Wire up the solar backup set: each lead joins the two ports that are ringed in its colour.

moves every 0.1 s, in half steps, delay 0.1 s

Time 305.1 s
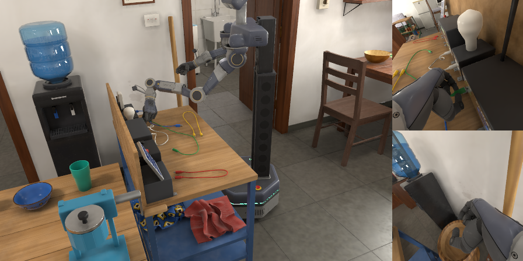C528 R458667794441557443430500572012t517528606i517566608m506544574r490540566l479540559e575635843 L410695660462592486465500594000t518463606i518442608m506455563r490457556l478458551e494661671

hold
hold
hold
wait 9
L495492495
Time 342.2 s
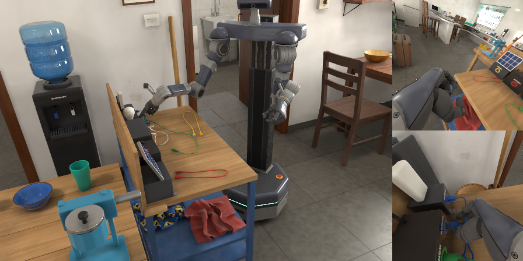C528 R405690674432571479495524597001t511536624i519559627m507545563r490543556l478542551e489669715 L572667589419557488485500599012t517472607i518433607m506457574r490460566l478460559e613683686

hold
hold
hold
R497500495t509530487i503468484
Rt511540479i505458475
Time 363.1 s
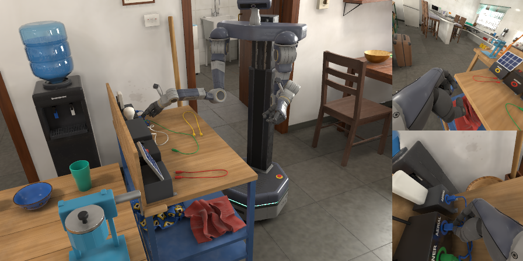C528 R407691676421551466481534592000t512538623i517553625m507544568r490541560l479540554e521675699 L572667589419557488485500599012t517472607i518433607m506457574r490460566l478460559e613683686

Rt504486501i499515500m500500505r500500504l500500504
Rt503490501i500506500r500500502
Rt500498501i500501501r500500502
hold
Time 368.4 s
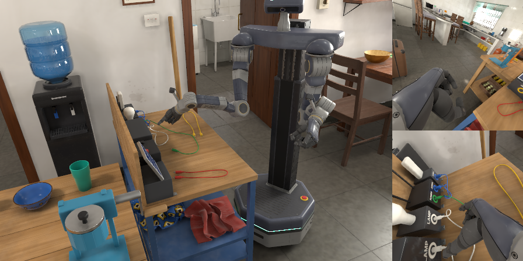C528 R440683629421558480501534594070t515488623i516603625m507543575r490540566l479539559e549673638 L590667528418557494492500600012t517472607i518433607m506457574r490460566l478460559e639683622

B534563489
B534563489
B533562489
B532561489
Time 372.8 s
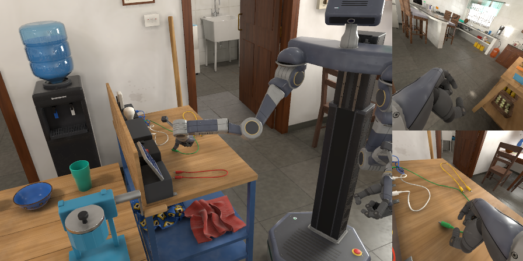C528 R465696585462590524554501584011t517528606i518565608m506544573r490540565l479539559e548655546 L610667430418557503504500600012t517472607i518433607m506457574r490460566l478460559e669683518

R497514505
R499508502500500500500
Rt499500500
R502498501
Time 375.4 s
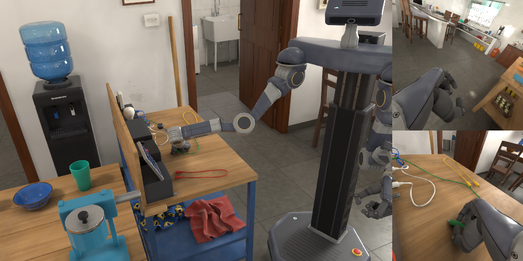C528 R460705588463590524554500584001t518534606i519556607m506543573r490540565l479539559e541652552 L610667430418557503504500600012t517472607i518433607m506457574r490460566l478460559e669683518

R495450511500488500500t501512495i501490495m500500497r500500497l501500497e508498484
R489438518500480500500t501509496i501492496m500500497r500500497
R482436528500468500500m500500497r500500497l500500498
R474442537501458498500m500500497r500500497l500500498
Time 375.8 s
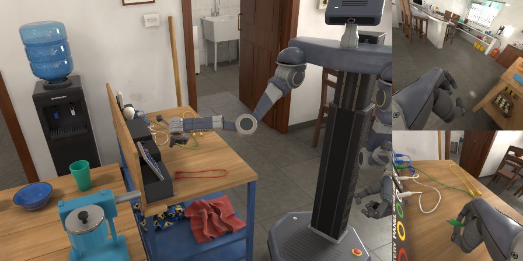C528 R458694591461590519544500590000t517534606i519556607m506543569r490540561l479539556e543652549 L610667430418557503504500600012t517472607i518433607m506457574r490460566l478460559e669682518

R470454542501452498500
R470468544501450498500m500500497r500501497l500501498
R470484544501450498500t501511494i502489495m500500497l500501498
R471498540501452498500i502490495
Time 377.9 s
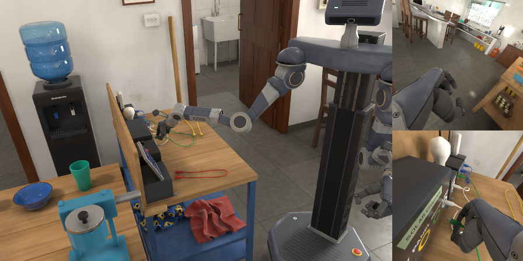C528 R437695606461591488470500595001t519535606i519556608m506545562r490544555l478542551e540655562 L610667430418557503504500600012t517472607i518433607m506457574r490460566l478460559e669682518

R475502491500486500500
R475500493500490500500t501511494
R483498493i502489494
R491498496
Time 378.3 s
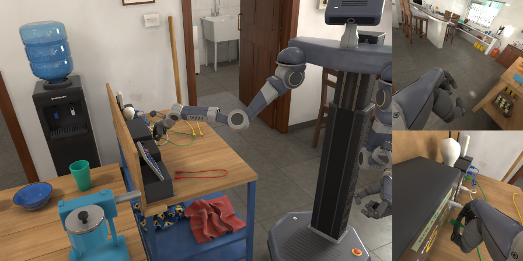C528 R432695605463592485463500593001t519535606i519556608m506545562r490543556l478542551e538653564 L610667430418557503504500600012t517472607i518433607m506457574r490460566l478460559e669682518

R495496497499500502500
R497496497
R497496497
R497496497
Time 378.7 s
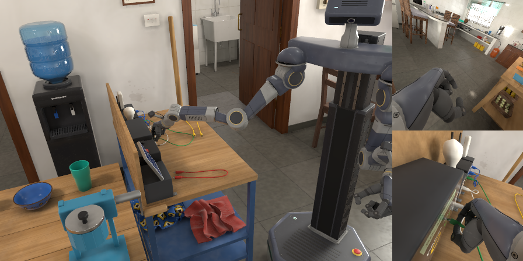C528 R431695604462591485463500593001t518535606i519556608m506545562r490543556l478542551e536652565 L610667430418557503504500600012t517472607i518433607m506457574r490460566l478460559e669682518

R497494497
Rt502513493i503487492
Rt502516491i503485490
Rt502518489i504483488
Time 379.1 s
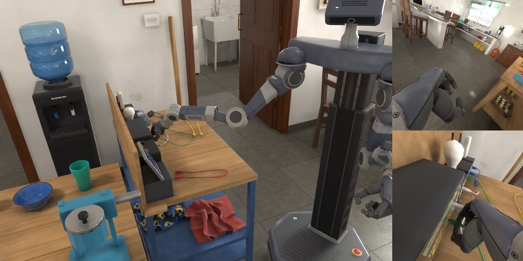C528 R430695604462591485464500593001t518535606i519556608m506545562r490543556l478542551e536651565 L610667430418557503504500600012t517472607i518433607m506457574r490460566l478460559e669682518

Rt503520487i505481486
R499496498t503523484i505478483
R497492495
R493490494t503524484i505477483
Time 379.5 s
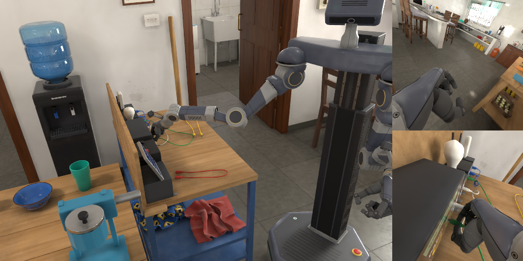C528 R430695604462591485464500593001t518535606i519557608m506545562r490543556l478542551e536651565 L610667430418557503504500600012t517472607i518433607m506457574r490460566l478460559e669682518

R491488494
R492488492
R490490489
R488490489
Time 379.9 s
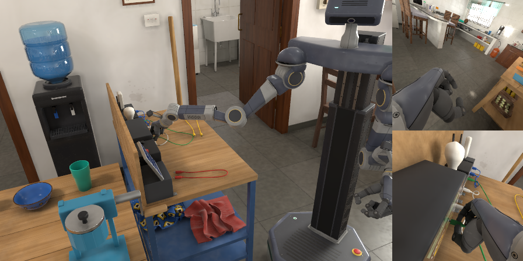C528 R429694604462591485464500593000t516536606i518557608m506545562r490543556l478542551e535650565 L610667430418557503504500600012t517472607i518433607m506457574r490460566l478460559e669682518

R488490489
R488488489i506476481
R487488488
R487488488
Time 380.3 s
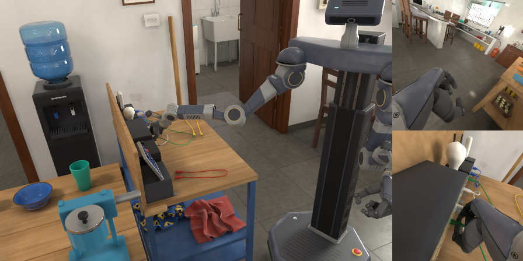C528 R428694603463592485464500593000t516536606i518557609m506545562r490543556l478542551e534649566 L610667430418557503504500600012t517472607i518433607m506457574r490460566l478460559e669682518

R490490489
R496492493
R499496496498498506500
R503498497496498509500
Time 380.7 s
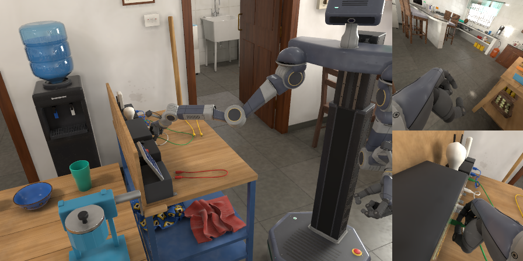C528 R428694603462591485464500593000t516536606i518557609m506545562r490543556l478542551e534649566 L610667430418557503504500600012t517472607i518433607m506457574r490460566l478460559e669682518

R503498497494498515500
R502498499493500517500e517518484
R502496499496500514500
hold
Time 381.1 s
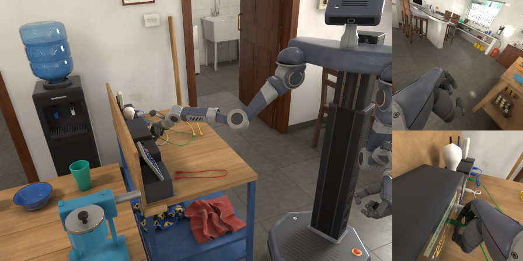C528 R428694603453586481464500593000t516536606i518557609m506545562r490543556l478542551e537653564 L610667430418557503504500600012t517472607i518433607m506457574r490460566l478460559e669683518

hold
Rt503518488i504481486
R502494499t501507496i501493496
R504494501t500499500i500501500
Rt500498500i500502500
R506498502t500496501i500503500
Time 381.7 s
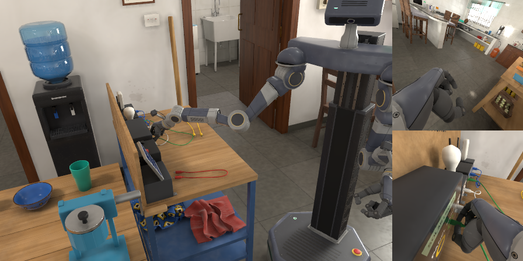C528 R428694603452586481464500593001t516535606i518558609m506545562r490543556l478542551e538654563 L610667430418557503504500600012t517472607i518433607m506457574r490460566l478460559e669683517

R508496502t500495501i500504499
R508482502t500492500i499508499m500499505r500498504l500498504
R512464501t501496500i499506499m500498507l500499503
R529448508500498500500m500498507r500498507l501498506
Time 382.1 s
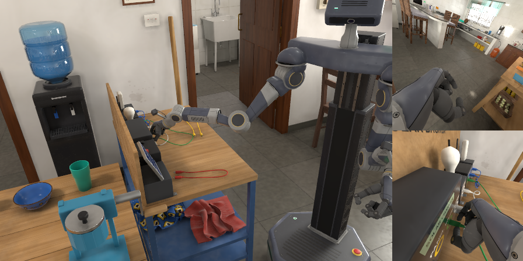C528 R429693603452586481464500593009t516529607i518563608m506545563r490542556l478541551e538654562 L610667430418557503504500600012t517472607i518433607m506457574r490460566l478460559e669683518

R549444519498494501500m500499507l500499503
R566460532490480508500m500500505r500500504l500500503
R576482543486462515500r500500502l500500502
R577496547485454519500r500500502
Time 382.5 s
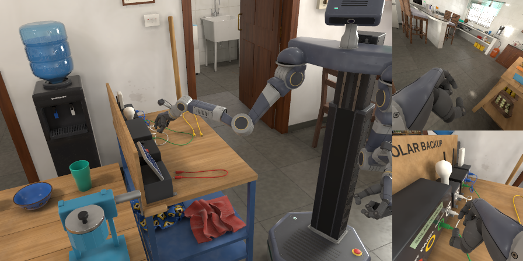C528 R439682607451584475457502590012t517528607i517567608m506543573r490541563l478540557e543657559 L610667430418557503504500600012t517472607i518433607m506457574r490460566l478460559e669683518

R573502546482450520500r500500502
R571506545483448518500l501500501
R571506545487448517500r500500501
R573508544494446515500
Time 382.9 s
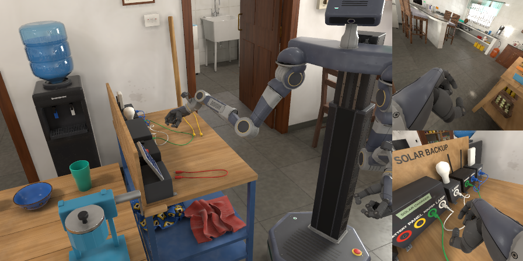C528 R455682616455572448427503568012t517528607i517567608m506543574r490541565l478540558e548666570 L610667430418557503504500600012t517472607i518433607m506457574r490460566l478460559e669683517

R573510544502446509500l500499501
R572510542512448503500
R568510539521450499500
R565512536526452496500
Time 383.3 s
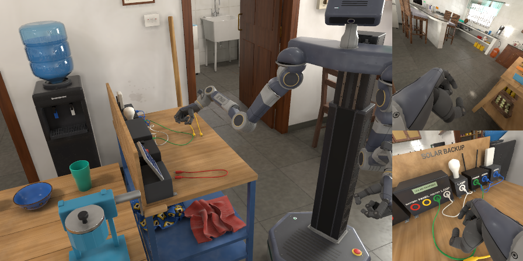C528 R471685625474571434406497535012t517528607i517567608m506543574r490540566l479539560e546665586 L610667430418557503504500600012t517472607i518433607m506457574r490460566l478460559e669683517

R562514531528454495500
R555516527528458495500
R550520521524464496500
R542528513519470497500
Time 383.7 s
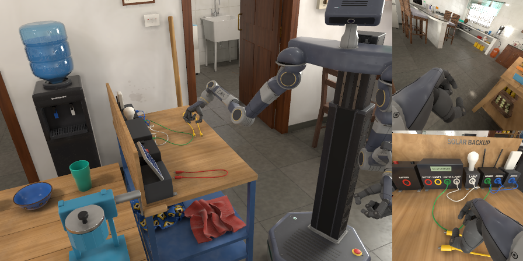C528 R485689632497584445400497500012t517528607i517567608m506543574r490540566l479539560e547664598 L610667430418557503504500600012t517472607i518433607m506457574r490460566l478460559e669683517

R534536505515478498500
R524538496511486499500
R514532493
R505516495502498501500
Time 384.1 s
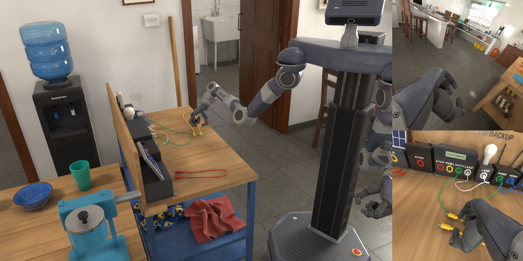C528 R493697634508590456402500482012t517528607i517567608m506543574r490540566l479539560e550666600 L610667430418557503504500600012t517472607i518433607m506457574r490460566l478460559e669683517

hold
R502498499
hold
R502498499
R505504487500496500500
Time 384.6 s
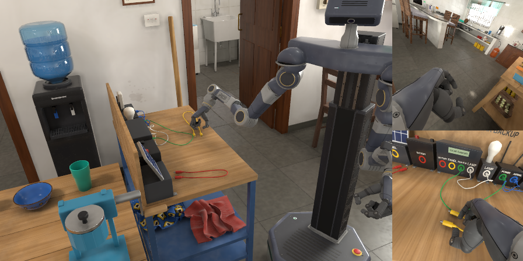C528 R493699633508590457402500481012t517528607i517567608m506543574r490540566l479539560e551667599 L610667430418557503504500600012t517472607i518433607m506457574r490460566l478460559e669683517

R507510475500492500500
R507514475500494500500
R505518481500496500500
R504518491
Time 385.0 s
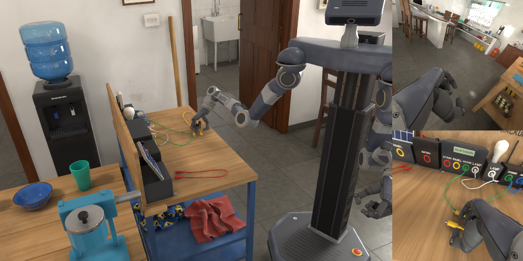C528 R494701629510590457403500477012t517528607i517567608m506543574r490540566l479539560e553668597 L610667430418557503504500600012t517472607i518433607m506457574r490460566l478460559e669683517

R503516497
R502514501
R504516499
R504516499
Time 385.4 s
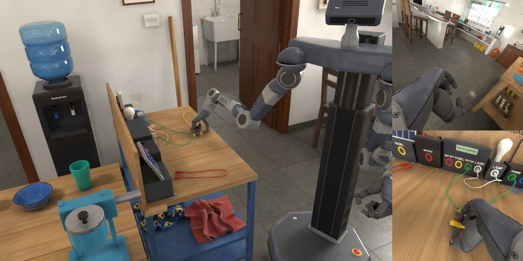C528 R494704628509590458403499476012t517528607i518566607m506543574r490540566l479539560e553669596 L610667430418557503504500600012t517472607i518433607m506457574r490460566l478460559e669683517

Ri499500501
hold
Ri499501502
hold
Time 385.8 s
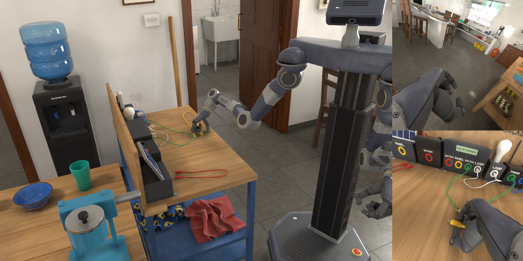C528 R494704628508590458403498476011t517528607i518564606m506543574r490540566l479539560e554669596 L611667430418557503504500600012t517472607i518433607m506457574r490460566l478460559e669683517

R502510499
R506502500i499503502
R508498500
R510500503
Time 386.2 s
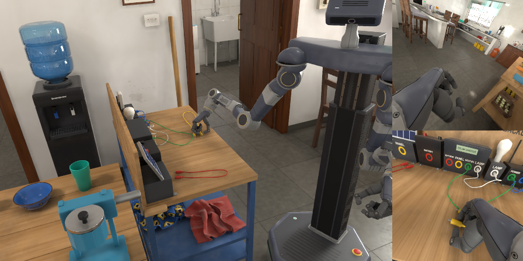C528 R495704628509590457403499476011t517528607i517566608m506543574r490540566l479539560e554670596 L610667430418557503504500600012t517472607i518433607m506457574r490460566l478460559e669683517

R514502504i499502501
R514506502
R512508503i499500500
R508506502i500499499
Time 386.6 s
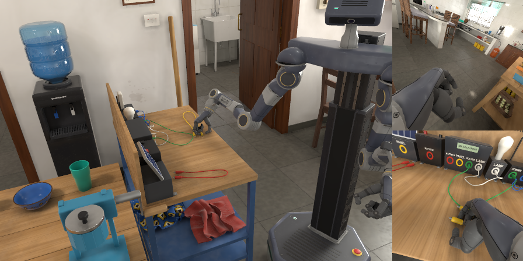C528 R497705629510590458403500476013t517528607i517568609m506543574r490540566l479539560e555670596 L610667430418557503504500600012t517472607i518433607m506457574r490460566l478460559e669683517

R504504501i500498499
R502504501i500499499
Ri500499499
hold
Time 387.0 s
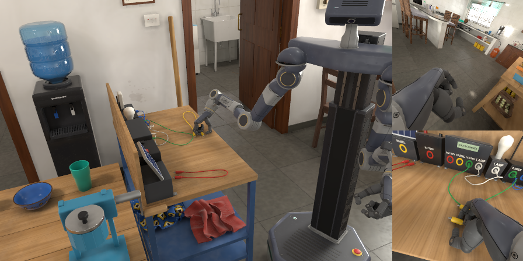C528 R497705629510590458403500476012t518528606i517566608m506543574r490540566l479539560e555670596 L610667430418557503504500600012t517472607i518433607m506457574r490460566l478460559e669683517

R501502498
Rt499500500
hold
hold
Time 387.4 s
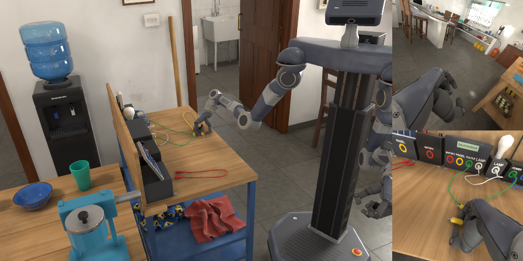C528 R497706629510590458403500476012t518528606i517566607m506543574r490540566l479539560e555670596 L610667430418557503504500600012t517472607i518433607m506457574r490460566l478460559e669683517

hold
R498500499t499505501i500496501
R496498499
Rt500504500i501495500
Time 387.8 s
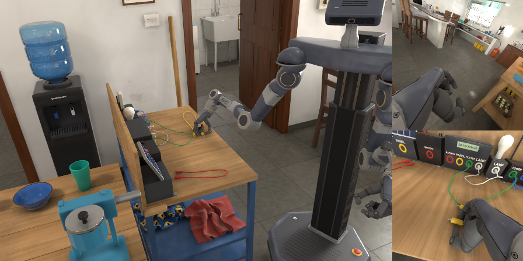C528 R497705629510590458403500476009t518530606i518564608m506543574r490540566l479539560e555670596 L610667430418557503504500600012t517472607i518433607m506457574r490460566l478460559e669683517

Rt500502500i501495500
Ri501495500
Rt500502500i501495500
Rt499503500i500495500
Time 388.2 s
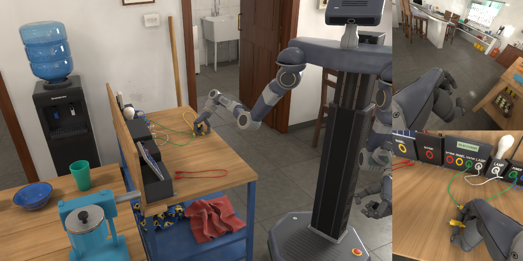C528 R496705629510590458403500476003t518533607i519559608m506543574r490540566l479539560e555670596 L610667430418557503504500600012t517472607i518433607m506457574r490460566l478460559e669683517

R500498500t500502498i500496498
R501484498500502500500t501510494i502490493m500500498r500500498l500501498
R497468495500506500500t502517489i503484488m500500497r500500497l501500497
R485450488500516500500t501513493i502489492m500500497l501501497e489496479
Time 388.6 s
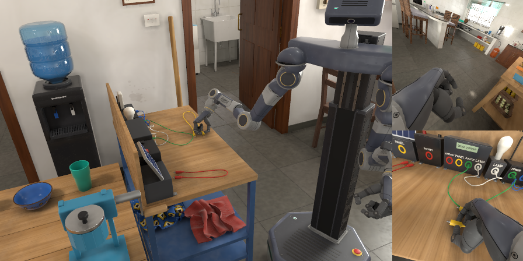C528 R496703629510590458403500478001t518534606i519556607m506543573r490540565l478539559e555670596 L610667430418557503504500600012t517472607i518433607m506457574r490460566l478460559e669683517

R471440478500528500500t501509496i501491496m500500497r500500497l501501497
R457442468500542500500m500500497r500500497
R450450462500550500500m500500497l500500498
R445456459500554500500t502510495i499490495m500500497r500500497l500500498
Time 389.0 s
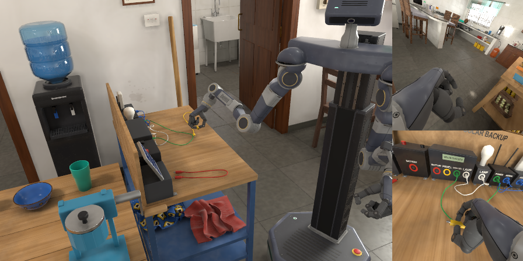C528 R487692623499590457400501503001t517534606i521556607m506544569r490540561l479540555e553670589 L610667430418557503504500600012t517472607i518433607m506457574r490460566l478460559e669683517

R443460458502556501500t502513493i500488493m500500497l500500498
R443470456502556501500t503515491i502487492m500500497r500501497l500501498
R443480456500556500500t503517490i503485491m500500497l500501498
R441490456500558500500t503519489i502483489m500501498
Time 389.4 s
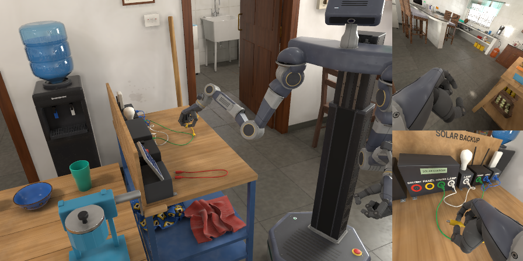C528 R474684614482591462410501544000t518534606i520556608m506544565r490541558l479541553e556672576 L610667430418557503504500600012t517472607i518433607m506457574r490460566l478460559e669683517

R441498456501558498500t503520487i504482487m500501498r499501498l500501499
R441508456501556498500m500501499l500501499
R441516456502556501500
R445520459502552501500i504482488r500501499
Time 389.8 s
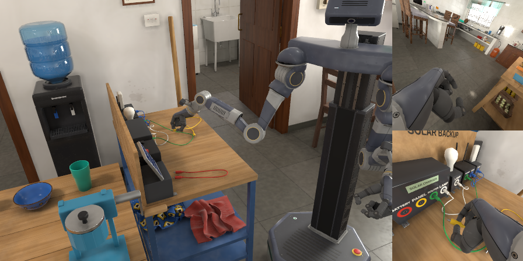C528 R460685604469591473437501577000t518535606i519556607m506545563r490542556l478542551e556671566 L610667430418557503504500600012t517472607i518433607m506457574r490460566l478460559e669683518

R448520463502544501500
R450522468502536501500t502518489i504483489
R454524471500528500500t502516491i503485491
R462524480500518500500t501512493i502489493m500501499r500501499l500500499
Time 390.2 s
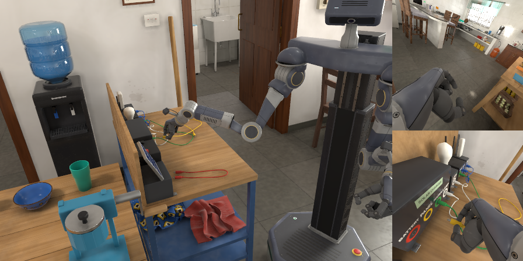C528 R447690596462591485463500593000t518535606i519556608m506545563r490543556l478542551e551665559 L610667430418557503504500600012t517472607i518433607m506457574r490460566l478460559e669683518

R474522489500510500500t501508495i502492495
R489512495i500491495r500501500
hold
R502498501l500500501
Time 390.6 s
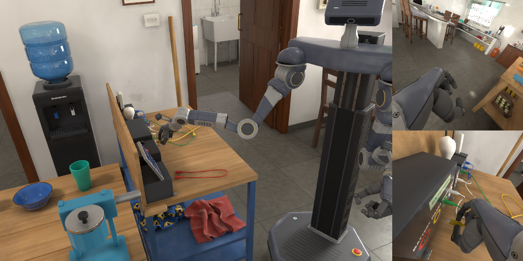C528 R442694594462591487469500595001t518535606i520556608m506546562r490543555l478542550e547661559 L610667430418557503504500600012t517472607i518433607m506457574r490460566l478460559e669683518

hold
hold
R488498497500496500500t501510495m500499501l501500500
R475500493500492500500i502489494
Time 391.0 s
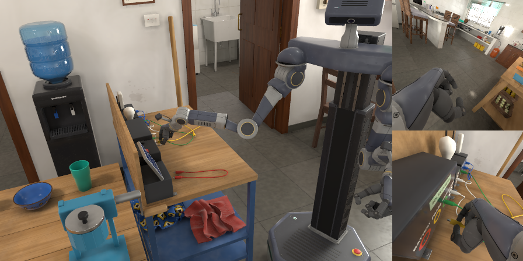C528 R442695594462591487469500595001t519535606i519556608m506546562r490544556l478542551e547661559 L610667430418557503504500600012t517472607i518433607m506457574r490460566l478460559e669683518

R475500493500494500500t501511495
R483498495
R490496497
R495496497
